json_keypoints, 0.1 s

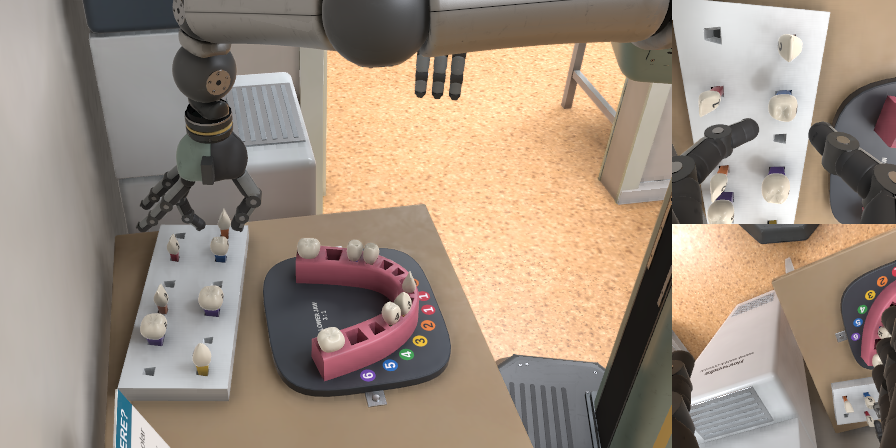R 336 -2 271, 0 0 -100, 0 100 0, 126, tips 0 -75 145, 23 74 147, 0 74 147, -23 74 147. L 623 183 98, 1 0 -100, -99 -13 -1, 35, tips 0 27 145, 23 -102 130, 0 -26 146, -23 -99 132. Camera 364 1017 790, 9 -77 -63, -99 -12 2
{"right": {"points": [336.2, -1.4, 391.0, 336.0, -74.6, 271.2, 336.0, 71.5, 270.9], "thumb": [0.0, -75.3, 145.1], "index": [23.0, 73.6, 146.7], "middle": [0.0, 73.6, 146.7], "ring": [-23.0, 73.6, 146.7]}, "left": {"points": [621.7, 183.6, 217.8, 595.8, 179.8, 97.5, 650.1, 187.1, 98.0], "thumb": [0.0, 26.9, 145.1], "index": [23.0, -102.0, 129.6], "middle": [0.0, -25.5, 146.1], "ring": [-23.0, -99.0, 132.4]}}

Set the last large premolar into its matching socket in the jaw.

{"right": {"points": [336.9, -1.5, 390.9, 336.5, -74.8, 271.1, 336.6, 71.3, 270.8]}, "left": {"points": [621.9, 183.4, 214.7, 595.7, 179.7, 94.4, 650.9, 186.9, 95.0], "thumb": [0.0, 27.7, 144.7], "index": [23.0, -101.8, 129.6], "middle": [0.0, -25.9, 146.2], "ring": [-23.0, -103.1, 128.3]}}
